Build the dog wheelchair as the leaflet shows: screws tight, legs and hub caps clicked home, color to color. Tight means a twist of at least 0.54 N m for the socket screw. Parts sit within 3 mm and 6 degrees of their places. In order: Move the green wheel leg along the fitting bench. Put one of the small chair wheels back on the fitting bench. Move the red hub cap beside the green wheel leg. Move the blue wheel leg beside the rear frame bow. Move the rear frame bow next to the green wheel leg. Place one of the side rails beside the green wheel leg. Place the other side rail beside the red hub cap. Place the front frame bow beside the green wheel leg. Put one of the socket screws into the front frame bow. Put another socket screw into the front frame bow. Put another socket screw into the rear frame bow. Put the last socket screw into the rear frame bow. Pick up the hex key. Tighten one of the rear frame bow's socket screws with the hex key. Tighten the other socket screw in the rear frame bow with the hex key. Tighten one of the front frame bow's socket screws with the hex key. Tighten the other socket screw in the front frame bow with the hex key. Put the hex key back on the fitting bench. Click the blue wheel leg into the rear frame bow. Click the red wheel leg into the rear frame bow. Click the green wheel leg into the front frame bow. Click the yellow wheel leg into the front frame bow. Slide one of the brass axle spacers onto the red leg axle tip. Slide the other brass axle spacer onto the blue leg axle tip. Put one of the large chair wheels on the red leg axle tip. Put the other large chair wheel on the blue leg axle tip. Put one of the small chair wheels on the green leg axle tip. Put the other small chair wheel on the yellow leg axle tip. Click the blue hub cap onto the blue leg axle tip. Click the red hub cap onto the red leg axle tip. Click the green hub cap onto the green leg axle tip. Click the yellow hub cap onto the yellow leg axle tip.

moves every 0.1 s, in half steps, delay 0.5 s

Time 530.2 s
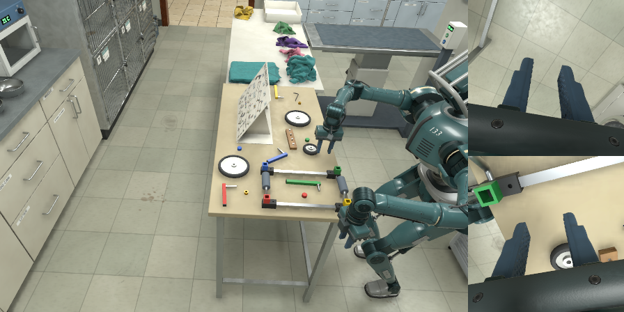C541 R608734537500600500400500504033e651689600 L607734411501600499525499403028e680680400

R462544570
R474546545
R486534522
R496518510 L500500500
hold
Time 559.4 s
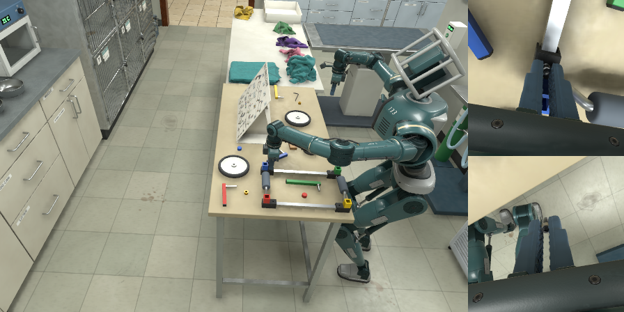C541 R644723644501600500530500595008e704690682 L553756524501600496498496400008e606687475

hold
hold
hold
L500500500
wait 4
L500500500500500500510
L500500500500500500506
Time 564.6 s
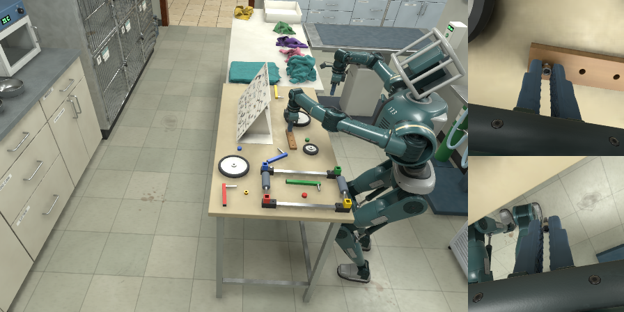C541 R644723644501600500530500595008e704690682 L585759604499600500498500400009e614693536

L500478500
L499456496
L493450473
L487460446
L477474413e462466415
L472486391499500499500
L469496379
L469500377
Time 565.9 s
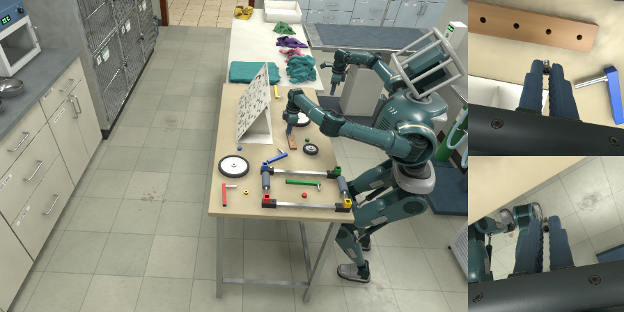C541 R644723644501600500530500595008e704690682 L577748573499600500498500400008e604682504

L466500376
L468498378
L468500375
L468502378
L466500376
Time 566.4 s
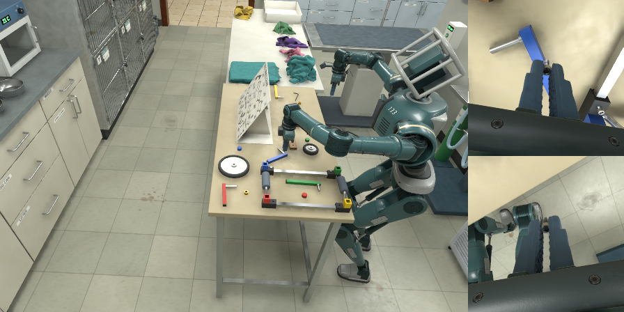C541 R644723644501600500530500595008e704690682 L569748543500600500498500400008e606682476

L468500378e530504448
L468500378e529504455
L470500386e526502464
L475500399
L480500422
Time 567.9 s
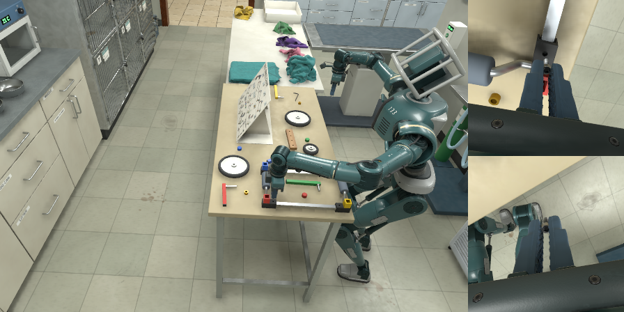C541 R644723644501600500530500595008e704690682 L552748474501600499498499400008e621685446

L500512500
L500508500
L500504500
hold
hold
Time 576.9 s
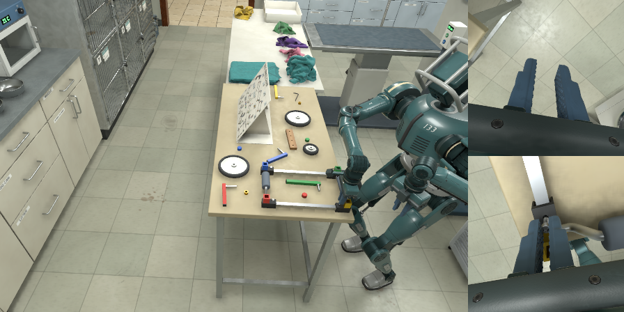C541 R622752474498600503505497600008e634696546 L659723437501600501549500413022e721680398

R500506500
hold
hold
hold
R500500500500500500510
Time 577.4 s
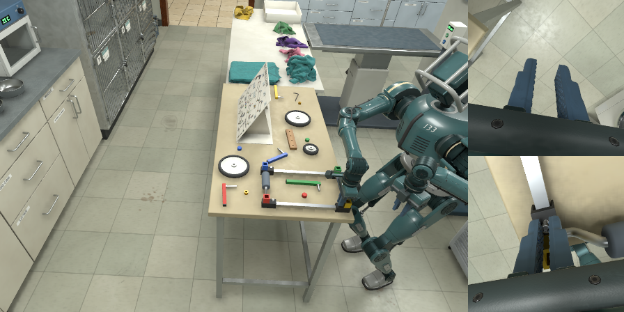C541 R622755474498600503505497600008e634697546 L659723437501600501549500413022e721680398

R500500500500500500506
hold
hold
R500498500501500501508
R501488499
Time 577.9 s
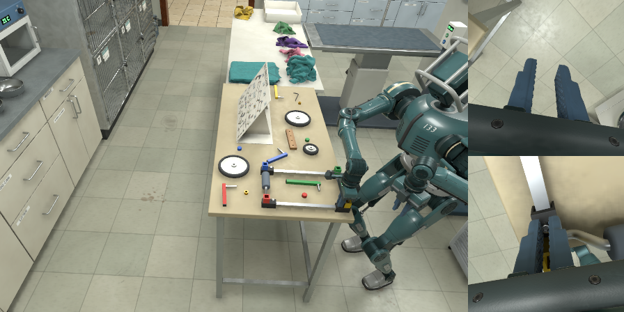C541 R622756474498600503505497600009e634697546 L659723437501600501549500413022e721680398

R501474501500500500500
R500458508499502499500
R494450523500506500500
R485464559500516500500
R475486597500526500500
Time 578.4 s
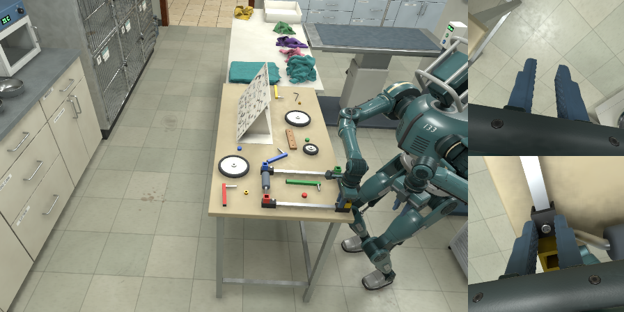C541 R622755474497600504505496600023e634697545 L659723437501600501549500413022e721680398

R467498621499532499500
R466502631499536499500
R467502632500536497500
R466502634501536499500
R464502632501536499500
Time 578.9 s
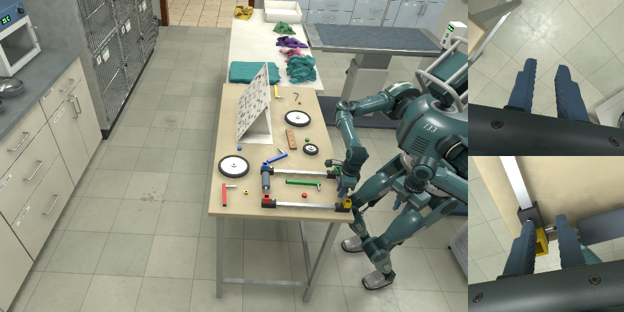C541 R619746486497600503516497599023e628692558 L659723437501600501549500413022e721680398

R464502632499536499500
R466502634499536499500
R467502632501534499500
R466502631501534499500
R464502630500534500500
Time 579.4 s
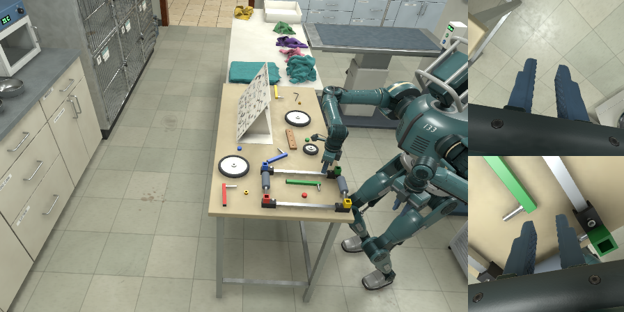C541 R610746521499600503547498588023e623693593 L659723437501600501549500413022e721680398

R466502631500536500500
R466500631500536500500
R466500631500534500500
R466502631500534500500
R466502628500534500500
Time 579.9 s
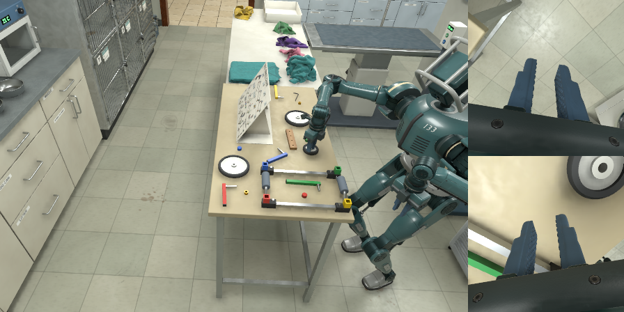C541 R601746557500600502573498568023e632694623 L659723437501600501549500413022e721680398

R466500631500536500500
R464500632500536500500e535492533
R464502630500534500500e529492524
R464500632501534501500e522496517
R466500631501536501500e513498510
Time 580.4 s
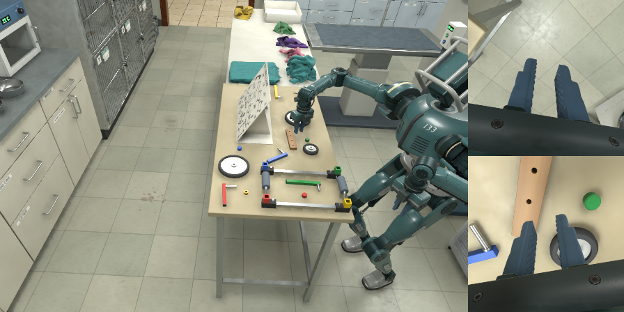C541 R591746592501600501591499541023e646694641 L659723437501600501549500413022e721680398

R469500623501534501500
R470502610500530500500
R476502585500522500500
R482500556501514501500
R490500527501508501500
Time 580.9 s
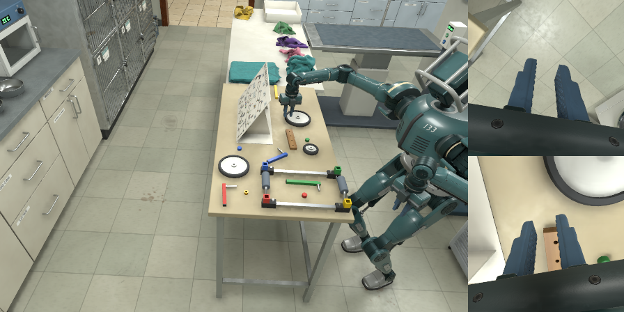C541 R581746631501600500600499505023e653693647 L659723437501600501549500413022e721680398

hold
R499500499
hold
B500499499
B501496490
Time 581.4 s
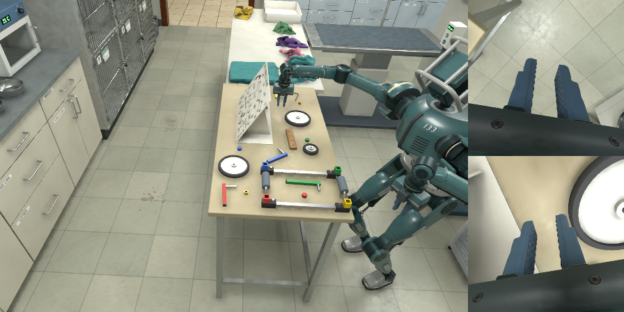C541 R577747648501600500599499490023e651693645 L659723437501600501549500413022e721680398

B502491473
B502485455
B502480443
B502478440
R500500500 B503478442
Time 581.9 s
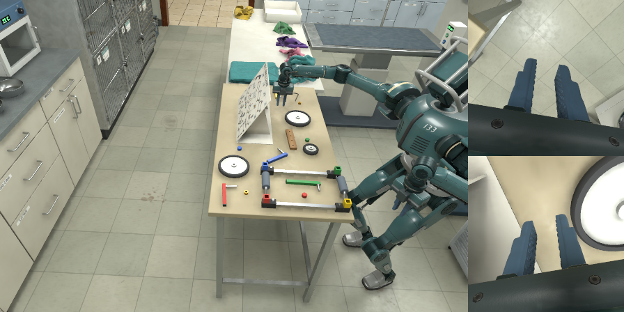C541 R578746651501600500599499488023e651693646 L656723440501600501547501412022e720680399

B503482452
B502488466
B500495485
hold
hold
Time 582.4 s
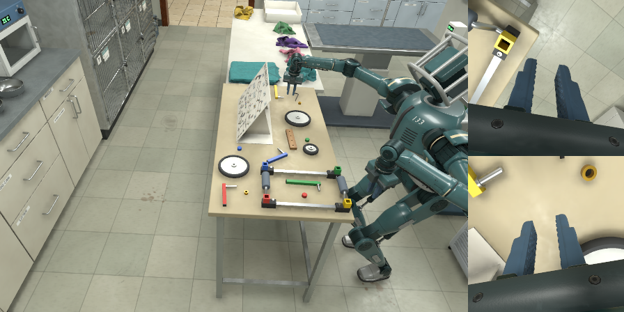C541 R603747691501600500595499467023e672693669 L635723467502600501528500404022e690680413

hold
hold
hold
hold
R501522501
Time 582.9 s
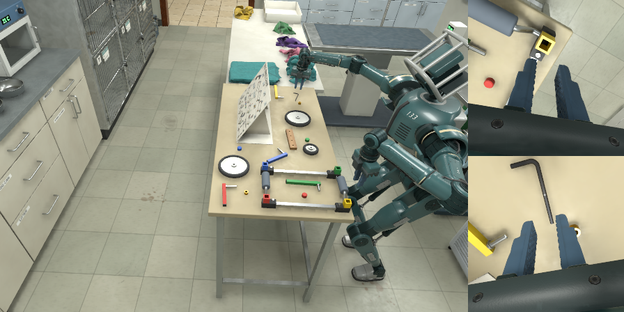C541 R609746697501600500593499464023e679693675 L632723473502600501524500403022e681680418

R504542501
R506548503
R504544501
R500540500
R500538500500502500500
R500536500
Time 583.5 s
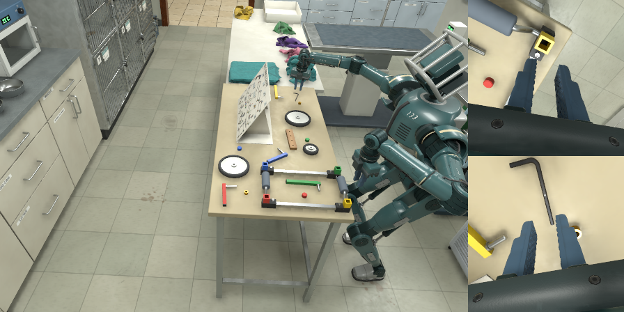C541 R609751698501600500593499464023e680695675 L632723473502600501524500403022e681680418

R500532500
R500518500
hold
hold
R500500500500500500478
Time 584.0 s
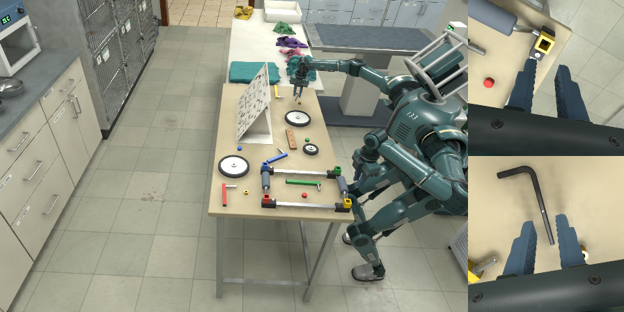C541 R609762698501600500593499463023e679698675 L632723473502600501524500403022e681680418

hold
hold
hold
hold
hold
hold
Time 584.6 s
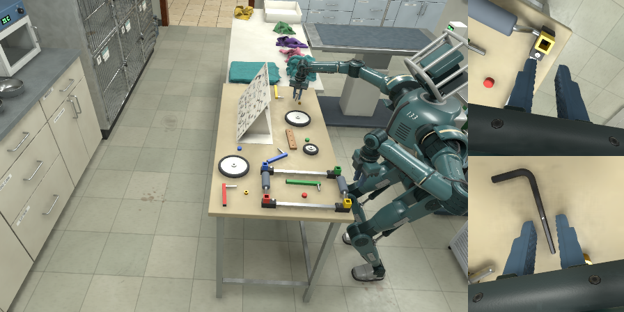C541 R609764698501600500593499463009e679699674 L632723473502600501524500403022e681680418

hold
R500476500 L500498508501490501500
R501454496499496501500 L498496518500478503500
R502452482496484501500 L495494530500466506500
R501464463493468504500 L494494537501456507500
R499474442489450506500 L492494544504448507500
R501480426487438507500 L494492548506444509500
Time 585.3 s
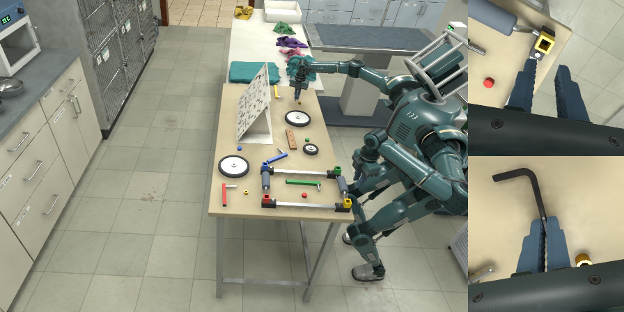C541 R609763698501600500593499463005e679698675 L631723473501600501527501404022e681680418

R503482419486432508500 L494490551506442509500
R503484419484430510500 L494490551507440507500e474474519
R503484419484430510500 L494492551510440507500
R504482418484432513500 L494492551513440507500
R504482418484434515500 L495492552514442506500
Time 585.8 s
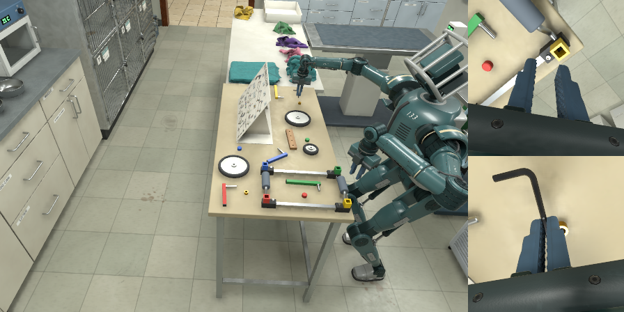C541 R609753686498600492600502497005e684696677 L630721484494600502564505423022e675677422

R504482418484432515500 L495490552515442504500
R503482419484432515500 L495490552517442503500e478478524
R503482419483434517500 L494492551518442502500e481476524
R503482417483434520500 L495492552520442500500
R504482418481434521500e487500496 L494492551521444499500
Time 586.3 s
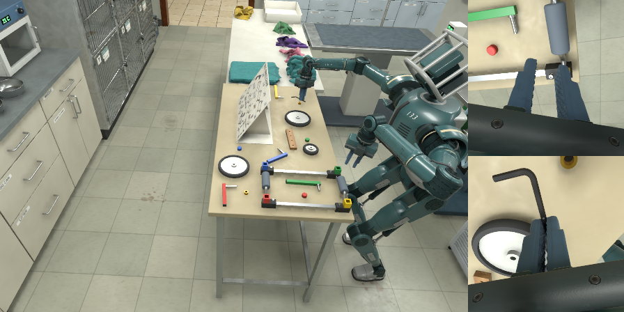C541 R610748664497597476581516556005e687696678 L628719497486599505594515469022e668671428

R505482419483436522500e487498496 L494490551523444497500
R505480419481436524500e486500494 L495490552523444497500
R505482419480436525500 L496490554524446496500
R504482421480438525500 L495492552527448493503
R504482418478438527500 L495492552527448490500
